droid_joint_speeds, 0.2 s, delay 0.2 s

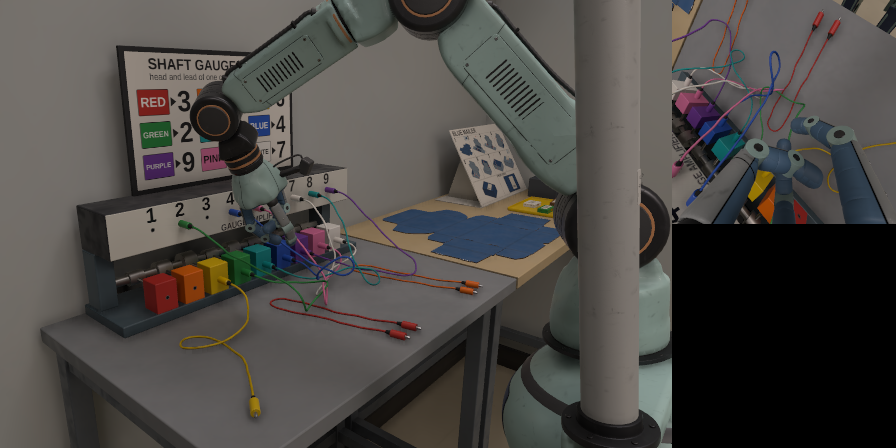R joints -26 28 87 -27 77 -60, 462 114 1025, -8 -47 -88, -14 88 -45, 27, tips 0 29 102, 15 9 147, -15 9 146. Torso joints 272. Base. Camera -174 737 1295, 62 -74 -27, -77 -64 1

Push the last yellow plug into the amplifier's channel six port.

[-0.07, 0.18, -0.17, 0.42, 0.26, 1.32, 0.81, 0.000, 0.000, 0.000, 0.000, 0.000, 0.000, 0.000, 0.000, 0.000, 0.000, 0.000, 0.000, 0.00]
